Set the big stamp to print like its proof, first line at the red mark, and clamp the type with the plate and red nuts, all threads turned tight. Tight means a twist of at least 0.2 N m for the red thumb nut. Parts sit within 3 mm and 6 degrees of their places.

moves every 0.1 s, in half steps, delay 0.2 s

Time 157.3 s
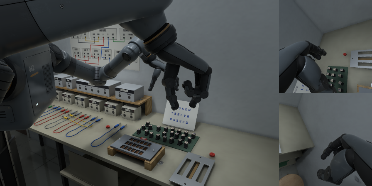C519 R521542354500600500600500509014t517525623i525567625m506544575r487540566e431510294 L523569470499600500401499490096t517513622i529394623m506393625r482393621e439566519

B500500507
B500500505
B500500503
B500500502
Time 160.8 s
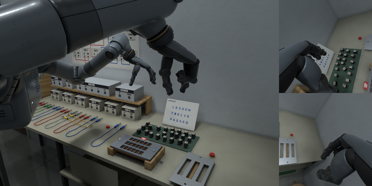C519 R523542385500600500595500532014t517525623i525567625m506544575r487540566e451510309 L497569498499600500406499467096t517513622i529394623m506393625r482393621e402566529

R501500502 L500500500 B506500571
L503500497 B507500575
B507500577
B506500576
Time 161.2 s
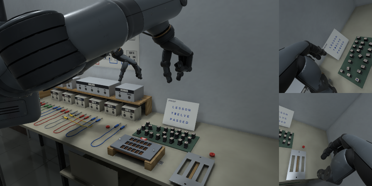C519 R526542418500600500586500550014t517525623i525567625m506544575r487540566e473511329 L478569524499600500414499449096t517513622i529394623m506393625r482393621e379566533

L495500504 B506500573
B506500568
B505500560
L503498497 B504500549
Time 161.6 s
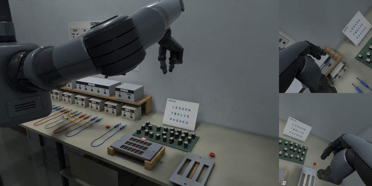C519 R524542454500600500573500568014t517525623i525567625m506544575r487540566e491511354 L453569546500600500428499431096t517513622i529394623m506393625r482393621e354566533

L503498497 B503500537
R500500496 B502500524
L501500497 B501500511
R502498495 L503498497
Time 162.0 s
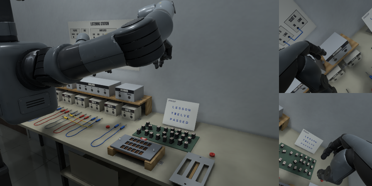C519 R518542475500600500563500578014t517525623i525567625m506544575r487540566e498511369 L436569556500600499438499422096t517513622i529394623m506393625r482393621e341566530

R502500495
hold
hold
hold
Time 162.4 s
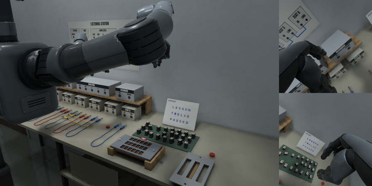C519 R518542475500600500562500578014t517525623i525567625m506544575r487540566e498510369 L435568556500600500439500421096t517513622i529394623m506393625r482393621e341566530

hold
R498502501
R496510506501500504500
R489520515505500509500
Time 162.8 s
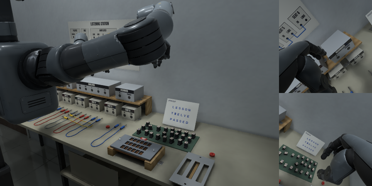C519 R518542475500600500562500578014t517525623i525567625m506544575r487540566e498510369 L435569557500600500439499421096t517513622i529394623m506393625r482393621e342566530

R481532524508502514500
R472544532510502520500
R463554538514504525500
R456564541516506530500e513538512
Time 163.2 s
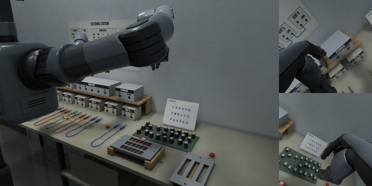C519 R515547479492600504563502578014t517525623i525567625m506544575r487540566e500513371 L435568556500600500439499421096t517513622i529394623m506393625r482393621e342566530

R446570542518508536500e515550516
R436576546519510544500e513552512
R427576545522514552500e510560509
R422574543522520558500e507568508
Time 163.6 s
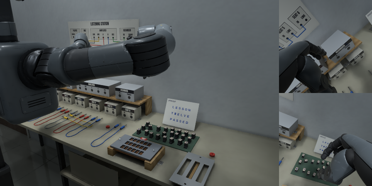C519 R503561489469594517565508575014t517525623i525567625m506544575r487540566e503522374 L435568557500600500439499421096t517513622i529394623m506393625r482393621e342566530

R418570538521524565500e501576504
R416564532522528573500e494584496
R420554526522534579500e486588491
R427542522520542586500e476594483
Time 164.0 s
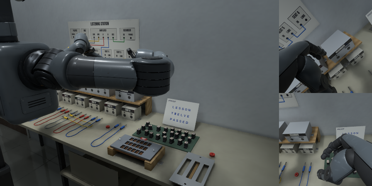C519 R485576499436567537568528568014t517525623i525567625m506544575r487540566e503539375 L435568557500600500439499421096t517513622i529394623m506393625r482393621e342565530

R437514524524550602500e464602479
R461468532531560625500e454604481
R499420537537566640500e451598491
R541400529538564648500e451588500
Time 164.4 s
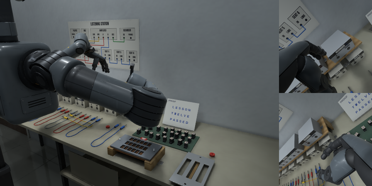C519 R470580506428505569556563554014t517525623i525567625m506544575r487540566e496560372 L435568557500600500439499421096t517513622i529394623m506393625r482393621e342566530

R573404513541560651500e449580507
R596434493540556654500e444576511
R606466474544554654500e439574513
R604506458544552653500e437568514
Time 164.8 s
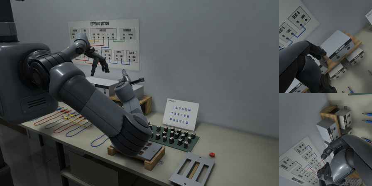C519 R483558511504438578497578562014t517525623i525567625m506544575r487540566e486577373 L435568557500600500439499421096t517513622i529394623m506393625r482393621e342566530

R593540447547550649500e432562513
R575568443546550643500e430556514
R551586442543552635500e431550516
R525598441542552627500e434544517
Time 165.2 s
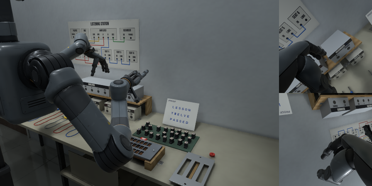C519 R508563500587474541464524590014t517525623i525567625m506544575r487540566e471590375 L435569557500600500439499421096t517513622i529394623m506393625r482393621e342565530

R502600444539552618500e435538514
R484598448533552607500e437530515
R468588456528552596500e441524518
R457578461525550587500e446520516
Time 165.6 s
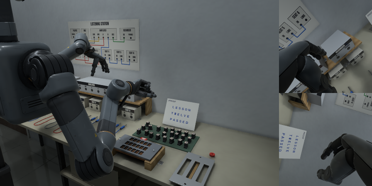C519 R512588486584553509504476597014t517525623i525567625m506544575r487540566e457599377 L435569557500600500439499421096t517513622i529394623m506393625r482393621e342566530

R452566465519546578500e450516515
R452554471513542568500e456514515
R454544475509536557500e462510512
R460534479507530547500e469508510
